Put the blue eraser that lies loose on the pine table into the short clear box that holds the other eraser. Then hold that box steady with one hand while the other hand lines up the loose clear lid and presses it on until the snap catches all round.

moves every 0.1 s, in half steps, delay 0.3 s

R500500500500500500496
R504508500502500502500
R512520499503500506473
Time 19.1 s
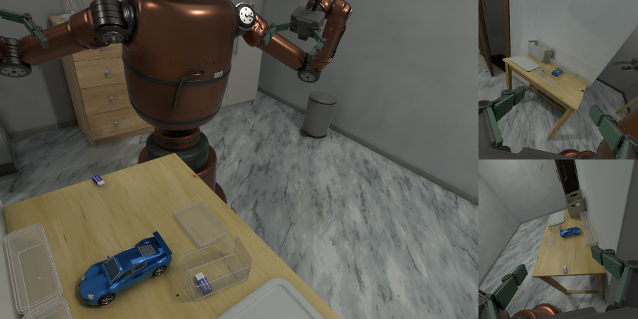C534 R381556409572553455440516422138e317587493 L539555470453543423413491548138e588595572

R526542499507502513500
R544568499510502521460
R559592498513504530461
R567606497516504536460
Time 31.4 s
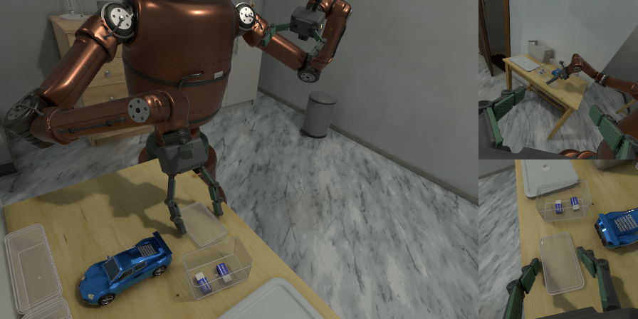C534 R488629369532586459421500438085e383596408 L539555470453543423413491548138e588595572

R500500500500500500494
hold
hold
hold
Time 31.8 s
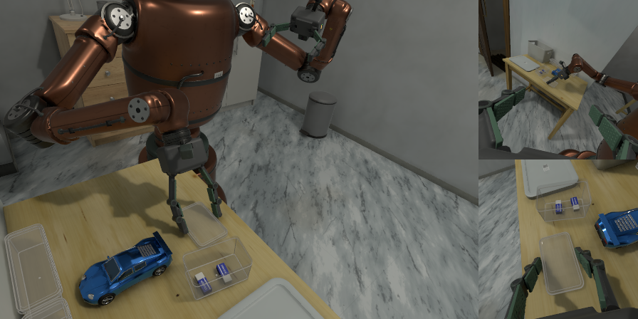C534 R488629369532586459421500438079e383596408 L539555470453543423413491548138e588595572

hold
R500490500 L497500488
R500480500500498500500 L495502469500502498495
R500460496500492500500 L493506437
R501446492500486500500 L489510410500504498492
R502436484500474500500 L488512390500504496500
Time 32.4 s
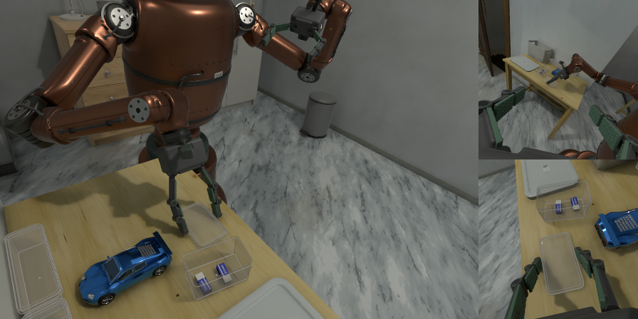C534 R488629369532586459421500438079e383596408 L539555470453543423413491548138e588595572

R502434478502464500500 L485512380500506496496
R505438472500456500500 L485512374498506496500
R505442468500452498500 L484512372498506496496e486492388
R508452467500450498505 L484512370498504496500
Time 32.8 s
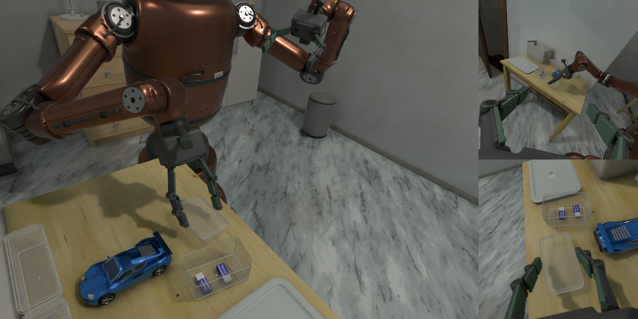C534 R488622368534586462426500433080e383592405 L538556457452544424414492550129e589593561

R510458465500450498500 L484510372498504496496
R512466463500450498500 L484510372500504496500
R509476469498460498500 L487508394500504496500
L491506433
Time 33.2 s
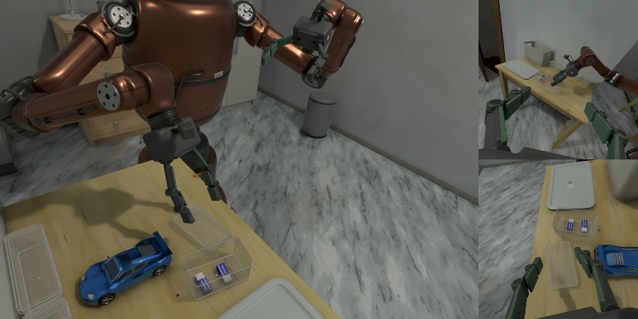C534 R489612363543586472446500416075e382586403 L535559436450545426416494554122e588591543

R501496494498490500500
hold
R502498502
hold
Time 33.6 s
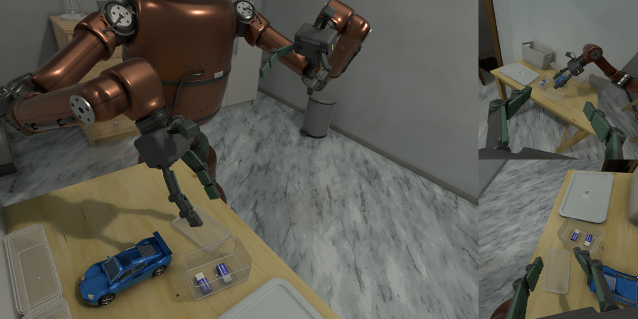C534 R490608358549586484467501405075e384583401 L533560418448546428417495556118e584588528

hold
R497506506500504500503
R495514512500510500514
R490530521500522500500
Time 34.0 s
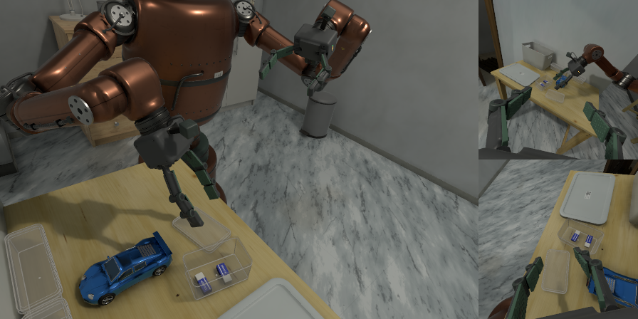C534 R491608358549586484468500405075e384583401 L533560417449546427417496556118e584588527

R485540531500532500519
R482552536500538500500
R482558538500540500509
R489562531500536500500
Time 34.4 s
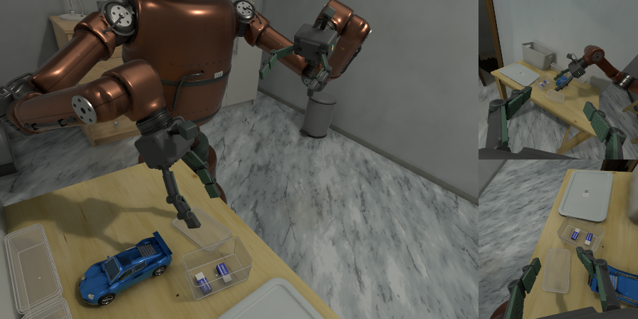C534 R490610359548586481464500407089e383584402 L533560417449546427417496556118e584588528

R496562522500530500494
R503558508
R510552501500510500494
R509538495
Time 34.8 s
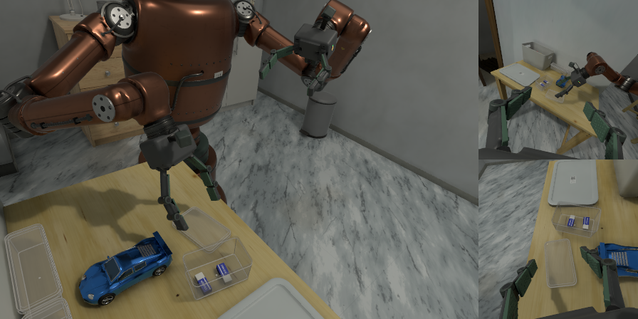C534 R488618365544586472446500416102e379588405 L533560417449546427417496556118e584588528

R507524495
R504512498
hold
hold
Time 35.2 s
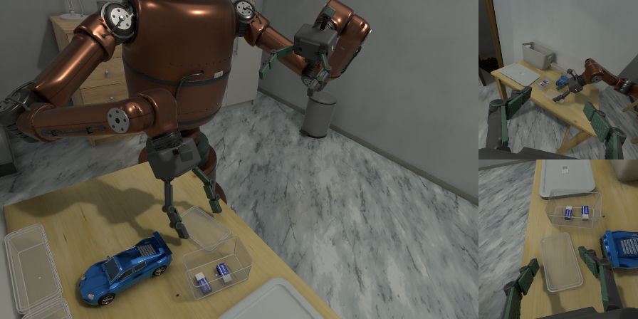C534 R488628366540585467437500422095e379592407 L533560417449546427417496556118e584588528

R500500500500500500480
hold
hold
hold
